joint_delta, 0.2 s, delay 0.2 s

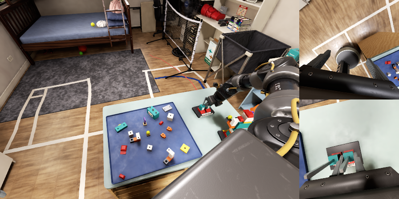R joints 69 73 -124 63 -17 10 -70, 421 -738 67, 33 -9 -94, -27 -96 0, 27. L joints 117 48 -126 133 -67 3 -162, 399 320 299, 0 -1 -100, 48 -88 1, 110. Torso joints 801. Base. Camera 117 -45 778, 58 -39 -72, -56 -83 0

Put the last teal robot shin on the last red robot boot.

R496499501499504499501515 L500499500500500500501500
